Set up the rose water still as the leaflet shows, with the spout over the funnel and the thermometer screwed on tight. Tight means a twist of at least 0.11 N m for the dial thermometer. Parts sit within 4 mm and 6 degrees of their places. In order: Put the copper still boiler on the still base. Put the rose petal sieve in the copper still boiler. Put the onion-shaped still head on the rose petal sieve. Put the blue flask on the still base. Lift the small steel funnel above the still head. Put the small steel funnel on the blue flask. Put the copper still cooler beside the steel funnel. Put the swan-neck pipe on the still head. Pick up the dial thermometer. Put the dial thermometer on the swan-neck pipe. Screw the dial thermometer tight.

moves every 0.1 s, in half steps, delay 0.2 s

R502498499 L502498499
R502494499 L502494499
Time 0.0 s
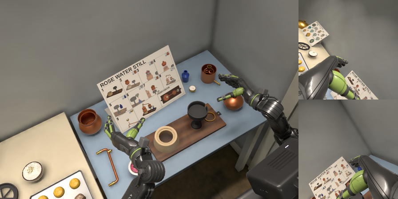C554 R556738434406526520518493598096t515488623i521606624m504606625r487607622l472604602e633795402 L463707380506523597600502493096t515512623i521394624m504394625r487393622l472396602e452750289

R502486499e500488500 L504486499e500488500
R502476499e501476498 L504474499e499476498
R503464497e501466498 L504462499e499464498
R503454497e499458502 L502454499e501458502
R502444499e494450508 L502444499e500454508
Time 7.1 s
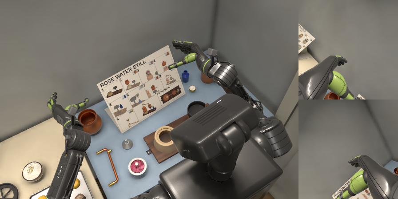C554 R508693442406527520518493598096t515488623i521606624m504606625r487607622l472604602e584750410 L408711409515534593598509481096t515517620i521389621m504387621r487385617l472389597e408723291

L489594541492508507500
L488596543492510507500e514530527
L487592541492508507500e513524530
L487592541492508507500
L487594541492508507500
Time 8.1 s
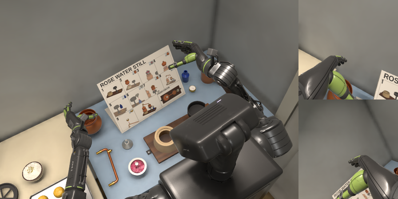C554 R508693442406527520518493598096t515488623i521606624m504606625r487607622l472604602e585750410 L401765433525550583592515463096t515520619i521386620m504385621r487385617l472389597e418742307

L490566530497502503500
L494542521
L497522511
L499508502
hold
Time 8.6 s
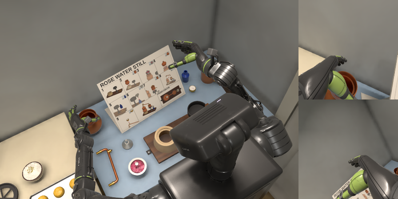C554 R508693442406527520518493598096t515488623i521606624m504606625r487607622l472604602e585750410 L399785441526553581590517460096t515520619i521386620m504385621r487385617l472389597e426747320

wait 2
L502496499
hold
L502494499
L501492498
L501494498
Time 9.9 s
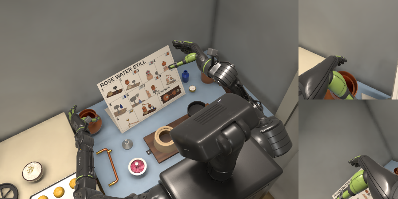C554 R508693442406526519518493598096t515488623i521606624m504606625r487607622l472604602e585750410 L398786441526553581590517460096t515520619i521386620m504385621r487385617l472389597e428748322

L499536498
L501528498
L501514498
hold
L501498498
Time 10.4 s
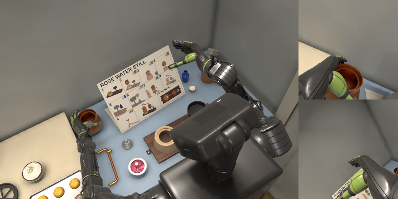C554 R508693442406527520518493598096t515488623i521606624m504606625r487607622l472604602e585750410 L398796441526553581590517460096t515520619i521386620m504385621r487385617l472389597e434752326

Li500507504m500507503r500505503l500509506
hold
Li500508504m500506503r500505503
Li500503501m500505502r500505502
L504498499m500505501r500505502
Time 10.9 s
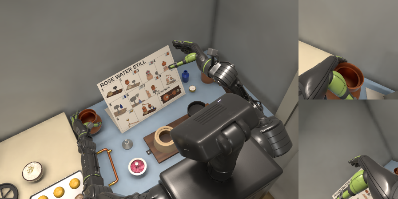C554 R508693442406526519518493598096t515488623i521606624m504606625r487607622l472604602e585750410 L398796441526553581590517460096t515520619i521389622m504390624r487389619l472395602e434752326

Lm500505501r500504501
Lm500505500r500506500l500497498
Lm500505500r500505500
Lm500504500r500505500
Lm500505500r500506500l500498499
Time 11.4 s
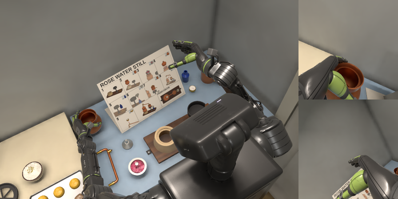C554 R508693442406526519518493598096t515488623i521606624m504606625r487607622l472604602e585750410 L398796441526553581590517460096t515520618i522391623m504398625r488396622l472397603e434752326

Lm500505500
Lm500505500r500500501
Lm500505500r500499500
Lm500505500
Lm499500500l500502501
Lt500486504i499509503m500503500r500503501
Lt501471506i499516504m500507499r500505501
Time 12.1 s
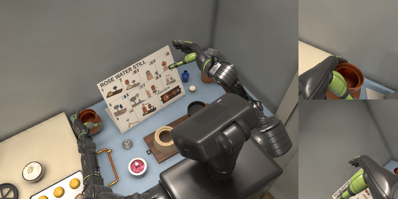C554 R508693442406526519518493598096t515488623i521606624m504606625r487607622l472604602e585750410 L398796441526553581590517460096t515520618i521391623m504407625r488400621l472394601e434752326

Lt501463505i499522505m501512499r500507501
L502496499i499521504m501512499r500507501l500499500
L502488499t497464503i499531502m501524497r500508501
L500478500t496462502
L500462500l500501501
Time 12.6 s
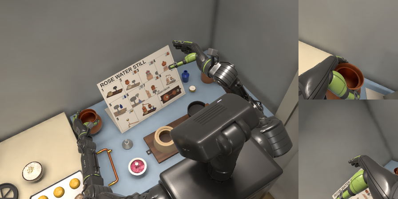C554 R508693442406526520518493598096t515488623i521606624m504606625r487607622l472604602e585750410 L398796441526553581590517460087t518505624i522397624m504409625r488403622l472395602e434752326

L499448498500500500500i499524501
L501454498
L503466495t500459503l500502501
L503480497
Ll500502501
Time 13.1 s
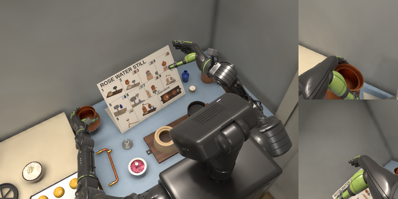C554 R508693442406526519518493598096t515488623i521606624m504606625r487607622l472604602e585750410 L398788441526553581590517460088t514509623i521402625m503411626r488404622l472396603e429749323

Ll500503502
hold
L503492497t500459503l500502501
L511488488500502500500
L523486479500504500500
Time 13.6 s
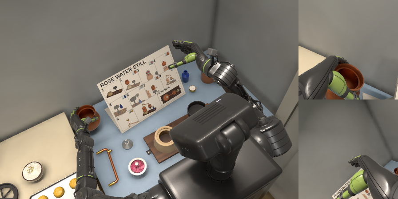C554 R508693442406527519518493598096t515488623i521606624m504606625r487607622l472604602e585750410 L398787441526553581590517460089t514510623i521401625m503410626r488404622l472402606e428748322

L539480463500506500500
L552474451500508500500t500460503l500502501e482500441
L564468443500512500500e478492432
L573468443502516499500e479488435
L580470447501520498500l500502501
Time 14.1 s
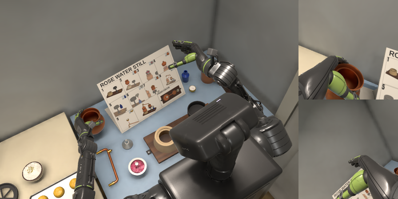C554 R508693442406526519518493598096t515488623i521606624m504606625r487607622l472604602e585750410 L407782433530553579588517456089t514510623i521401625m503410626r488404622l472404607e425749311

L584470454501522498500
L592474464500524500500
L595478476500524500500
L597480484501526498500t500461503i499525501m503523496r499507500l500502501
L598484487501526498500
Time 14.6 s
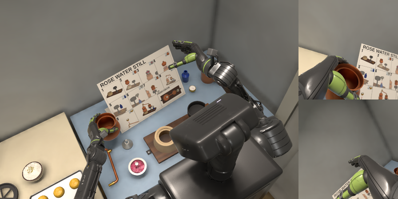C554 R508693442406527519518493598096t515488623i521606624m504606625r487607622l472604602e585750410 L430775420545553573578516440089t514510623i521401625m503410626r488404622l472405607e421746296

L600482491502526499500e493494512
L598482494502524499500t500462503r500508501l499503501e494494521
L598484492501524498500e497496524
L598484492501524498500e502498527
L598484492499522498500t499462503l500507502e505502530
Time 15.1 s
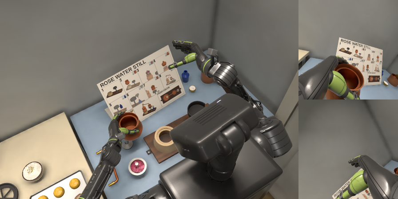C554 R508693442406526519518493598096t515488623i521606624m504606625r487607622l472604602e584750410 L458772417561551561563516424089t515510623i521402624m503411627r488405622l472406608e420745297

L598484494500522500500e508506533
L598490492500520500500e513510536
L592494493502518499500e515514535
L579504493501514498500e519518530
L561514494500510500500
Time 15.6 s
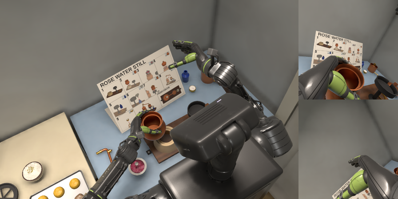C554 R508693442406526519518493598096t515488623i521606624m504606625r487607622l472604602e585750410 L485769415573550548547515413089t516510623i521402625m503411627r488405622l472408608e422747305

L536520495500508500500
L517520495t497461503i499523502r499506500l501506502
L505512496
hold
hold
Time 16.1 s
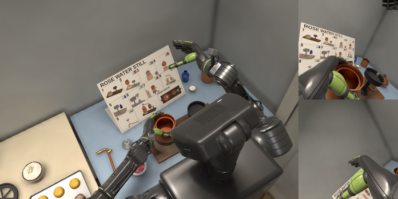C554 R508693442406526519518493598096t515488623i521606624m504606625r487607622l472604602e585750410 L497775414576549542540515410089t516510623i521402625m503411627r487405622l472408608e428752309

hold
Lt496461503r500507501l500505502
hold
L497496497
Ll500503501
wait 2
L499500498501500502500
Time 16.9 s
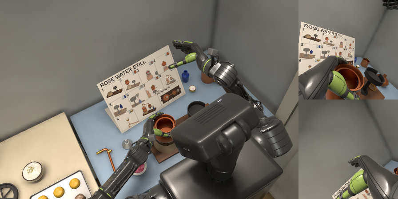C554 R508693442406526519518493598096t515488623i521606624m504606625r487607622l472604602e585750410 L496775414576549542540515410089t515510623i521402625m503411627r487405623l472407608e427752309

L501506498
L502506499501500504500
L502506499
L499506498
L501508498
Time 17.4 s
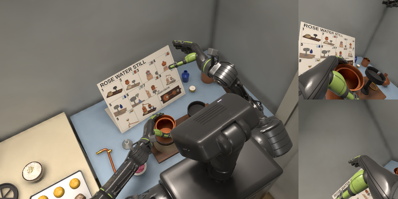C554 R508693442406526519518493598096t515488623i521606624m504606625r487607622l472604602e585750410 L497777414575550543540517410089t514510623i521402625m503411627r487405623l472407608e428753309

L501506498
L499504498
L499500498
hold
hold
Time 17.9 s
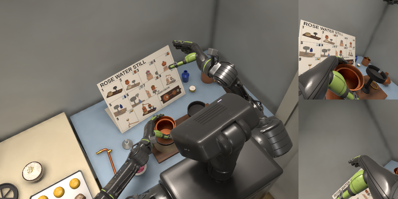C554 R508693442406526519518493598096t515488623i521606624m504606625r487607622l472604602e585750410 L497779414575550543540517410089t515510623i521402625m503411627r487405623l472407608e429754308

L501500498t498481504i500512502m502511499r500503500l500502501
Lt501500500i500500501m500501500r500501500l500501500
Lt500502499i500498500m500498500r500498500l500498499
Lt499504498i499497500m500496500r500497500
Lt499506496i499491497m501483499r500489498l499490495
Lt501514491i499487494m501476494r500484496l497479487
L499500498t504514490i500488494m501481494l499481489
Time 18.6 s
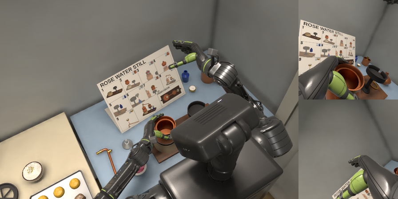C554 R508693442406526519518493598096t515488623i521606624m504606625r487607622l472604602e585750410 L497779414575550543540517410096t515515621i521396624m503407627r488402622l473406608e429754308

Lt498510493i500496498m501492496l500489493
L495492497t498500500i500501501m500499499r500498499
L489482493t501494504l500501501
L481472487
L476466482499500502500t500493504
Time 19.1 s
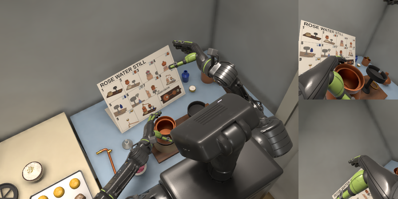C554 R508693442406526519518493598096t515488623i521606624m504606625r487607622l472604602e585750410 L496778414575550543540517410096t514527614i521386620m504386622r487387618l472388597e429754308

L473468479497500505500t501496502
L468480470492500509500t500497502
L464494463489498514500e458448485
L461504460487498519500e461448482
L466508464487498519500
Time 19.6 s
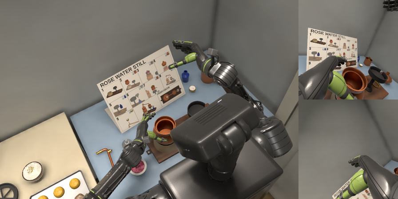C554 R508693442406526519518493598096t515488623i521606624m504606625r487607622l472604602e585750410 L488772408572556541540515409096t515519619i521387621m504387622r487387618l472389598e421746305

L477508473489500514500
L487506485494500508500
L496500495497500503500
hold
hold
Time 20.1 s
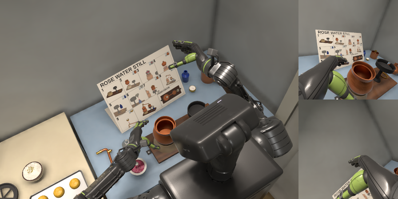C554 R508693442406526519518493598096t515488623i521606624m504606625r487607622l472604602e585750410 L481775401564567536539512409096t515519620i521387621m504387622r487387618l472389598e414737301

hold
L501498498
hold
Li501501501m500501500r500501500
Lt500498501i502503502m501503501r500522503l501507504
Lt500495502i502506503m502505502r501556490l503537509
Lt500493503i502506503m502506503r502568460l506566490
Lr502546450l506561460
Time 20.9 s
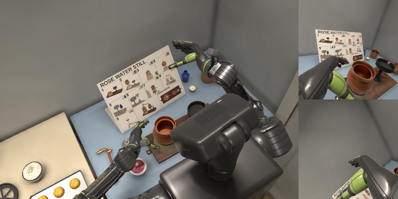C554 R508693442406526519518493598096t515488623i521606624m504606625r487607622l472604602e585750410 L481775401564568536539511409096t515518620i522389622m504388622r487401621l472394601e414736301

Lt500498502r502517463l507532454
Ll502506472
Ll500499491
Lr500500498l500499497
Lr500500498
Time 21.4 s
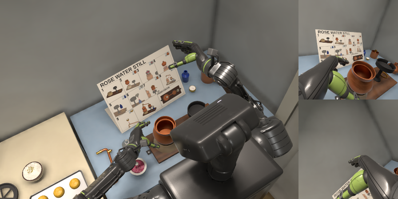C554 R508693442406526519518493598096t515488623i521606624m504606625r487607622l472604602e585750410 L481775401564568536539511409096t515512623i524394624m506393625r490460570l479462562e414736301

Lr500500498
Lr500500498
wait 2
Lr500499499
L499500496499500502500t500483502i500511501m500511500
L493502490497500505500t500482502i500512501m500512500
L486506481493498511500t500484501i500513500m501512500
L477514471488498516500t500488500i500511500m501512500
L470520463485498521500t500487500i500512500m500512500
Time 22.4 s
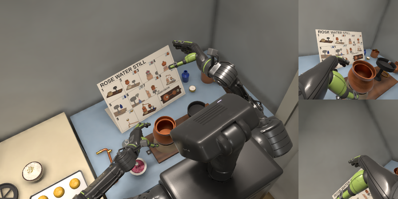C554 R508693442406526519518493598096t515488623i521606624m504606625r487607622l472604602e585750410 L480775400563569535539511409082t515500625i523404626m506402625r490460566l479461559e414735301

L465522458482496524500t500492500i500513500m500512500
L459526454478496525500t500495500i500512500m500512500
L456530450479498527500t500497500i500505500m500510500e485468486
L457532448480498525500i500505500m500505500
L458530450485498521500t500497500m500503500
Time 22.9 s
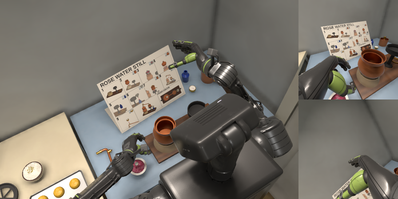C554 R508693442406526519518493598096t515488623i521606624m504606625r487607622l472604602e585750410 L470782390547585525540505409049t515485625i523422625m506420625r490460566l479461559e410729297

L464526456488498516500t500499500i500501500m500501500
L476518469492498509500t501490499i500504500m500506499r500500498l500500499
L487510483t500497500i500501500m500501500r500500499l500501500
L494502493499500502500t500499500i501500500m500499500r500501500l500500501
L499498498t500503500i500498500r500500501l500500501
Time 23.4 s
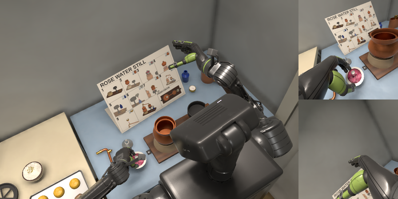C554 R508693442406526519518493598096t515488623i521606624m504606625r487607622l472604602e585750410 L459790378531594514541500409038t515480624i523427625m506427625r490460566l479461559e409724290

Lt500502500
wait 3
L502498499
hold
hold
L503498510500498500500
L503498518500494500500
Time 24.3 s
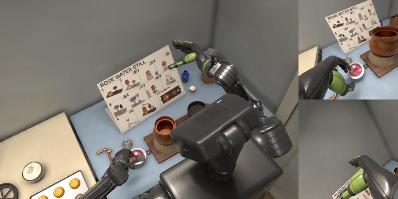C554 R508693442406526519518493598096t515488623i521606624m504606625r487607622l472604602e585750410 L458790377530594514541500409038t515479624i523427625m506427625r490460566l478461560e409724290

L502496527502486499500
L501496531502482499500
L500498534500480500500
L501500533500480500500
L502498527500486500500e506512534
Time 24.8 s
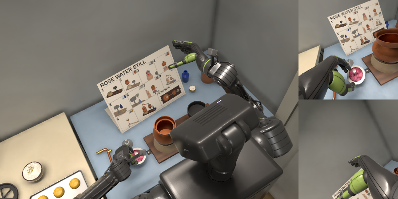C554 R508693442406527520518493598096t515488623i521606624m504606625r487607622l472604602e585750410 L459790383529594517549500413038t515479624i523427625m506427625r490460566l478461560e410728295

L501498518500492500500
L501498510
L501498502
hold
hold
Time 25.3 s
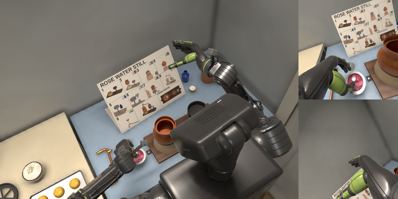C554 R508693442406526519518493598096t515488623i521606624m504606625r487607622l472604602e584750410 L458790390527594520559500419038t515479624i523427625m506427625r490460566l478461560e411731302

L502510499
L504522501501498502500
L507530502
L507534504
L507532502
L504522501
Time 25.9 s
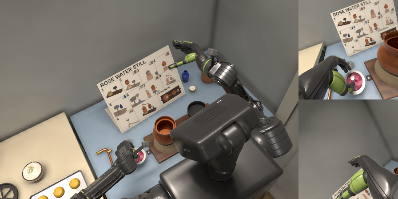C554 R508693442406527519518493598096t515488623i521606624m504606625r487607622l472604602e584750410 L459795390526594520559501419038t515479624i523427625m506427625r490460566l478461560e413734303

L502510499
L502502499
L502498499
Lt500495500i500505500m500505500
hold
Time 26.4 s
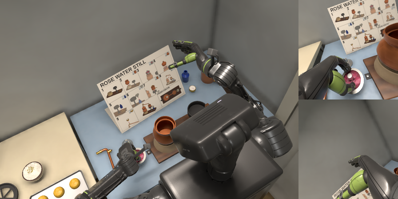C554 R508693442406526519518493598096t515488623i521606624m504606625r487607622l472604602e584750410 L460800391526594520559501420038t515479624i523427625m506427625r490460566l478461560e415737303

Lt500495500i500505500m500505500
Lt500496500i500505500m500505500
Lt500496500i500505500m500505500
Lt500496500i500505500m500505500
Lt500496500i500505500m500505500
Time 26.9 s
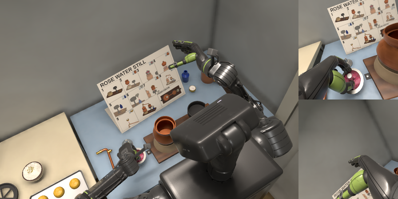C554 R508693442406526519518493598096t515488623i521606624m504606625r487607622l472604602e584750410 L460800391526594520559501420026t515474624i523433625m506433625r490460566l478461560e415737303

Lt500496500i500505500m500505500
Lt499496500i500505500m500505500
Lt499498500i500505500m500505500
Lt500501500m500501500
Lt500494498i500502499m500502499r500500499l500500499
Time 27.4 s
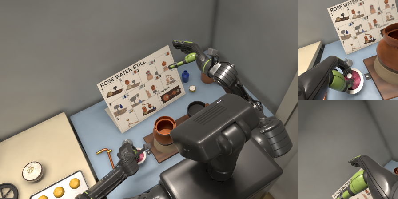C554 R508693442406526519518493598096t515488623i521606624m504606625r487607622l472604602e584750410 L460800391526594520559501420014t515469625i524440626m506440625r490460566l478461560e415737303

Lt501487496i499504498m500504497r500500497l501500497
Lt501485496i499504498m499505498
L502496499t501490497m499504498r500500497l501499497
L502488499r500500497l501500497
L500476500i499505498m500505498l500500498
